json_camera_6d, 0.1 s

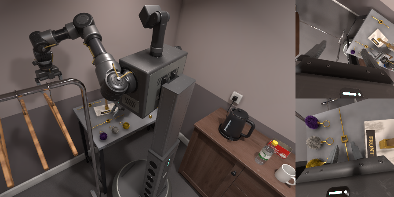R -280 124 1397, -59 80 10, -62 -53 58, 38. L -575 -69 1033, -10 79 60, 63 -42 66, 110. Base. Camera 1038, 10 -79 -60
{"right": {"position": [-0.280, 0.124, 1.397], "rotation": [-0.519, -0.285, -0.806, -0.618, -0.526, 0.584], "gripper": 0.038}, "left": {"position": [-0.575, -0.069, 1.033], "rotation": [-0.774, -0.443, 0.453, 0.625, -0.421, 0.657], "gripper": 0.110}, "base": [0.000, 0.000, 0.000]}

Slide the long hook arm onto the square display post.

{"right": {"position": [-0.305, 0.157, 1.400], "rotation": [-0.518, -0.286, -0.806, -0.618, -0.526, 0.584], "gripper": 0.038}, "left": {"position": [-0.575, -0.069, 1.033], "rotation": [-0.774, -0.443, 0.453, 0.625, -0.422, 0.657], "gripper": 0.110}, "base": [0.000, 0.000, 0.000]}
